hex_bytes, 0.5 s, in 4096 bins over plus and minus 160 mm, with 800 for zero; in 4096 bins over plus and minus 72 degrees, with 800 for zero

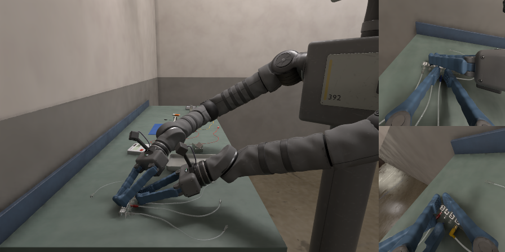R -179 335 509, -47 47 -75, -70 31 64, 5. L -127 338 531, -92 39 1, 2 0 100, 10. Camera 1215, 0 25 97, 100 0 0

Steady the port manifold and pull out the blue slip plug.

800800800800800800F0680780B7EC800800800EB5
